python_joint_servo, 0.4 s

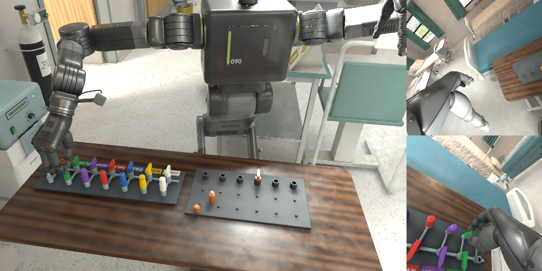R joints 120 100 -119 111 -120 62 -135, 394 -537 938, 0 0 -100, 90 -44 0, 6, tips 15 35 124, 24 56 125, 6 56 125, -10 43 56, -22 42 51. L joints 121 65 -65 120 95 -107 56, 352 268 1226, 0 0 -100, -100 0 0, 96, tips 15 12 123, 21 -106 124, 4 -106 125, -13 -107 122, -28 -104 102. Torso joints 283. Base. Camera 1052 -239 1476, -82 8 -57, 9 100 0
right.servo_j([2.101, 1.744, -2.081, 1.937, -2.096, 1.076, -2.355])
right.gripper.move(0.006)
right.move_thumb(0.015, 0.035, 0.124)
right.move_index(0.024, 0.056, 0.125)
right.move_middle(0.006, 0.056, 0.125)
right.move_ring(-0.010, 0.043, 0.056)
right.move_little(-0.022, 0.042, 0.051)
left.servo_j([2.111, 1.128, -1.137, 2.103, 1.666, -1.859, 0.975])
left.gripper.move(0.096)
left.move_thumb(0.015, 0.012, 0.123)
left.move_index(0.021, -0.106, 0.124)
left.move_middle(0.004, -0.106, 0.125)
left.move_ring(-0.013, -0.107, 0.122)
left.move_little(-0.028, -0.104, 0.102)
torso.move(0.283)
base.move(0.000, 0.000, 0.000)

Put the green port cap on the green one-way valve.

right.servo_j([2.102, 1.743, -2.078, 1.939, -2.096, 1.081, -2.353])
right.gripper.move(0.011)
right.move_thumb(0.015, 0.032, 0.124)
right.move_index(0.024, 0.058, 0.125)
right.move_middle(0.006, 0.060, 0.125)
right.move_ring(-0.010, 0.042, 0.056)
right.move_little(-0.021, 0.041, 0.051)
